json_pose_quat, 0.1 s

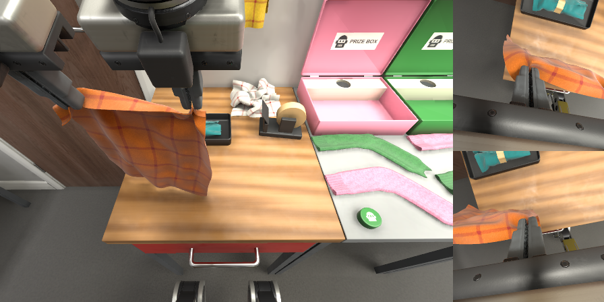R 321 44 1094, 32 0 -95, 1 -100 0, 3. L 321 198 1094, 32 1 -95, 0 -100 0, 2. Base. Head 0 52. Camera 115 0 1250, 62 0 -79, 0 -100 0
{"right": {"position": [0.321, 0.044, 1.094], "rotation": [0.001, -0.987, -0.003, -0.160], "gripper": 0.003}, "left": {"position": [0.321, 0.198, 1.094], "rotation": [0.002, -0.987, -0.001, -0.161], "gripper": 0.002}, "base": [0.000, 0.000, 0.000], "head": [0.000, 0.908]}

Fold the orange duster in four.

{"right": {"position": [0.312, 0.043, 1.084], "rotation": [0.001, -0.992, -0.003, -0.125], "gripper": 0.005}, "left": {"position": [0.311, 0.198, 1.083], "rotation": [0.002, -0.992, -0.001, -0.124], "gripper": 0.005}}
